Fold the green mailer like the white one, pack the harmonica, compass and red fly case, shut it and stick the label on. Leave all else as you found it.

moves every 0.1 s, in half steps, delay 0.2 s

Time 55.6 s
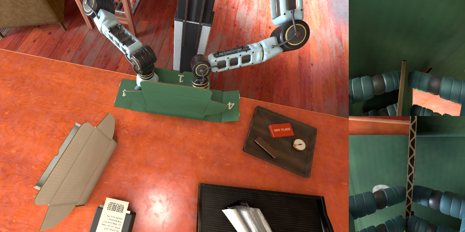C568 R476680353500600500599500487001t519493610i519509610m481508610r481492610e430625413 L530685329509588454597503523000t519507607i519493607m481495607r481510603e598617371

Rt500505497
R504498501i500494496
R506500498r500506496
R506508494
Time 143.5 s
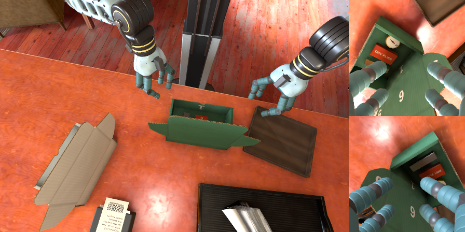C568 R490623324519595477569503572030t519477631i519523631m481523631r481477631e425586388 L568623312475596485544497410045t518531631i519469631m481469631r481531631e646566362

R491498463502472499500t500502499i500497499m500497499r500502499 L499498463502528499500t500490500i500510500m500509500r500491500
R479498427504444501500t500506499i500491498m500491498r500509498 L496498426504556499500t500497500i500504500m500504500r500497500
R472498396506424500500t500502499i500496499m500496499r500504499 L494500393504576499500t500493498i500511497m500511498r500490498
R472504389506420500500t500506498i500490497m500490497r500510497 L492504385504580501500t500495500i500506500m500505500r500496500
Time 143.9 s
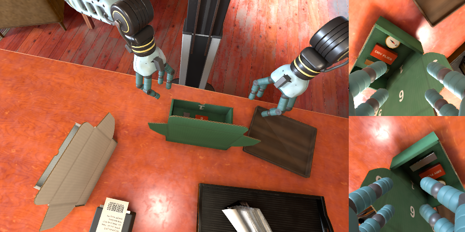C568 R489623321521596480563502577028t519478631i519522631m481522631r481478631e427586385 L568623309474596487537498407037t518526631i519473631m481473631r481527631e643567359

R481518403504432499500t500499501i500502501m500502501r500498501 L487520404504570501500t500496500
R495538428502446499500 L483540432502554499500t500497501m500502501r500497501
R509564462500468500500 L477566467499532498500t500497499i500506499m500506499r500494499
R521580485 L475582493t500499500i500501500m500501500r500498500
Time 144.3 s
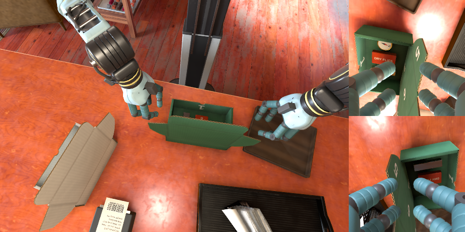C568 R485625303527596495525498597019t519481630i519516630m481516630r481484630e436583373 L566625290472596503494502400025t518521631i519480631m481479631r481522631e629569348

R518566499 L480566504i500499500
R511538503 L489538505r500501501
R503512501498500501500 L497512503498500501500
hold
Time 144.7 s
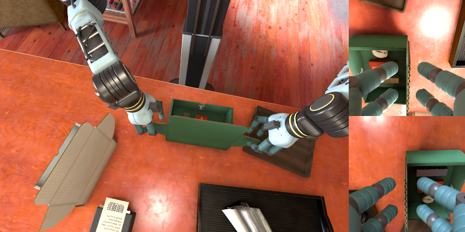C568 R488636300528596498515498599024t519480631i519519631m481520631r481481631e441586371 L563636288473596506484502401022t518520631i519482631m481481631r481519630e624573346

R501500504
hold
hold
hold
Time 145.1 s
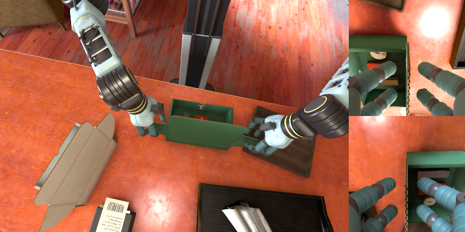C568 R488638299528596497515498599024t519480631i519520631m481520631r481481631e441586371 L563637288473596505484501401023t518520631i519480631m481480631r481520631e624574346

R499498503 L499498503
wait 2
R499498504t500506500i500495500m500495500r500505500 Lt500495500i500505500m500504500r500495500
hold
Rt500506500i500495500m500495500 Lt500495500m500504500r500495500
Rt500506500i500495500m500495500r500505500 Lt500495500i500505500m500504500r500495500
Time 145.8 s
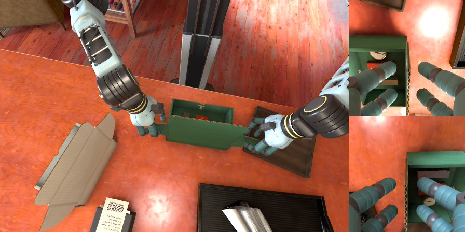C568 R488637300528596497515498599019t519483631i519518631m481518631r481482631e441586371 L562637288473596505484501401019t518518631i519482631m481482631r481518631e624574346

Rt500506500i500495500m500495500r500505500 Lt500495500i500505500m500504500r500495500
Rt500506500i500495500m500495500r500505500 Lt500495500i500505500m500504500r500495500
Rt500506500i500495500m500495500r500505500 Lt500495500i500505500m500504500r500495500
Rt500505500i500495500m500495500r500505500 Lt500495500i500505500m500504500r500495500
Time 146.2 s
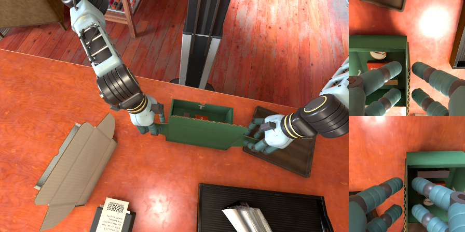C568 R488637300528596497515498599006t519490631i519512631m481512631r481488631e441586371 L562637288473596505484501401007t518511631i519488631m481486631r481512631e624574346

Rt500501499i500495500m500495500r500505500 Lt500495500i500505500m500504500r500495500
Rt500503499i500498499m500498499r500501500 Lt501500500i500500499m500504500r500495500
Rt500507497i500493496m500493496r500506497 Lt500499499i500502499m500501500r500499499
Rt500511495i500487493m500488493r500512493 Lt500495498i500508497m500506498r500493497
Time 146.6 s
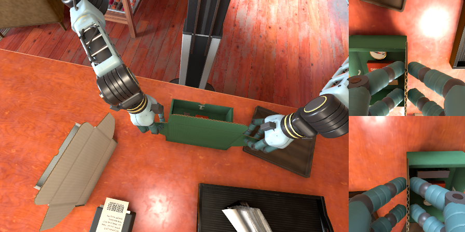C568 R488637300528596497515498599000t519493632i519509632m481509632r481492631e441586371 L562637288473596505484501401000t518507631i519491632m481490631r481508631e624574346

Rt500512494i500483492m500484492r500515492 Lt500491496i500515494m500511495r500488494
Lt500489495i500518492m500516492r500484492
R500498508498512501500 L499498511500488500500e508494504
R503498518498534501500i500484492 L500498521498466501500m500514493e524492511
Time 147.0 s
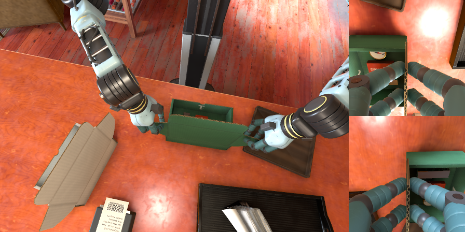C568 R488638300528596497515498599000t519495631i519508631m481508631r481494630e441587371 L562637288473596505484501401000t518506631i519492631m481491631r481506631e624574346

R508498531494562500500 L500498534494438502500i500516492
R514500544489584499500 L498500547489416504500
R521502554483600499500 L493504559485400507500
R528506558480610496500 L488506564483390512500
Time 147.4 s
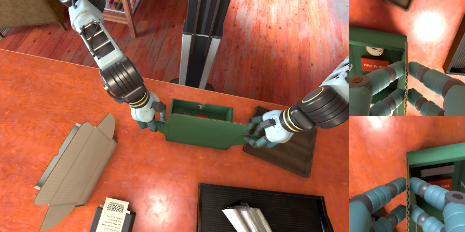C568 R489638303524596487543502590000t519494631i519508631m481508631r481494630e436589377 L563637292473596494514498401000t518506631i519493631m481492631r481506631e631573350

R536510556476616491500 L480510565480386517500
R541512552472616485500 L475514562477384522500
R544516547469614482500 L470518559475386527500
R545520543464610480500 L467520554472390532500
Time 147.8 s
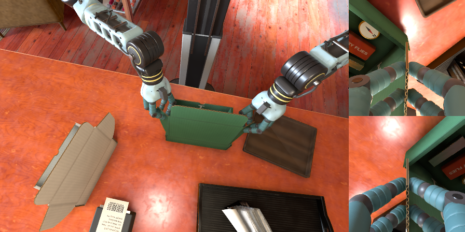C568 R493639311512593465585509552000t519494631i519508631m481508631r481494630e433593384 L561638300478593470565491425000t518507631i519493631m481492631r481506631e638574355

R542526541459598477500 L468526552469402535500
R536532541452580479500 L476534549461422535500
R528540544447554485500 L484542549453446531500e480568525
R519548547442530495500 L492548549446470523500e489562533
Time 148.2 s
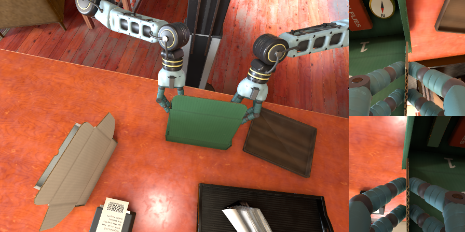C568 R500642318494583444600502492000t519494631i519508631m481508631r481494630e439604389 L557642309489583445597498478000t518506631i519493631m481492630r481506631e636582358

R512552545442510503500 L500552546444488515500
R507554544444500509500 L502556541444500509500
R506546534454496508500 L504546534454504506500
R505528522 L503530522
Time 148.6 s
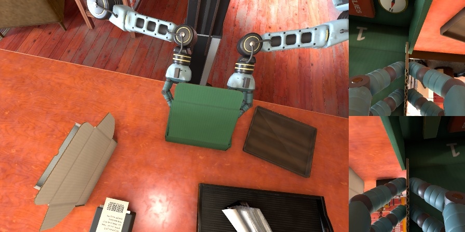C568 R503650325484558420597493475000t519494631i519508631m481508631r481494630e442613401 L556650317491558419600508494000t518506631i519493631m481492630r481506631e634595364

L500514513485502500500
L499504504
hold
hold
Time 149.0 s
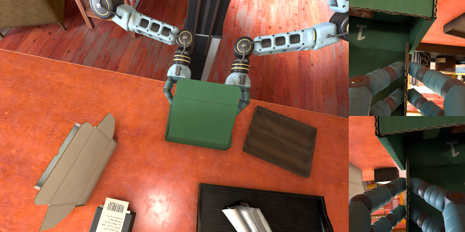C568 R503654327484547413597492478000t519494631i519508631m481507630r481493630e443614405 L556654319489547412599509492000t518506631i519493631m481492630r481506631e633598367

R497498505500494506500t500508496i500488494m500489495r500511495
R494498508502488512500t500503499i500496499m500496499r500504499
R492498509503484516500t500499500i500501500m500501500r500499500
R493494513503484518500t500497500i500503500m500503500r500497500
R499484530t500495500i500505500m500505500r500495500
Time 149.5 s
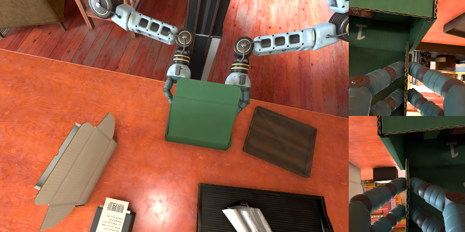C568 R503654328486547413598495482000t519494631i519509631m481508631r481492631e441613405 L556653319488547412599509492000t518506631i519493631m481492630r481506631e633599367

R508470552504494507500t500482499i500516500m500517500r500483499
R526446570518500499500t500469498i500527500m500527500r500469499e498502507
R542424575536504493500t500473499m500524500r500475500e519510492
R554410573550504491500t500486500r500485500e545520476
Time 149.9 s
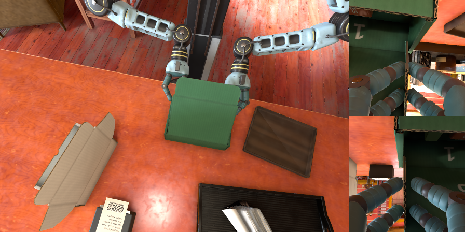C568 R503651334488548413599502488021t519481631i519518631m481518631r481482631e438612407 L556654319489547412599508491000t518506631i519493631m481492631r481506631e633599367

R558408566555504489500t500497501e568528464
R553422542548502492500t500501500r500499500
R543440516538502495500
R535454498532500496500t500501500m500501500
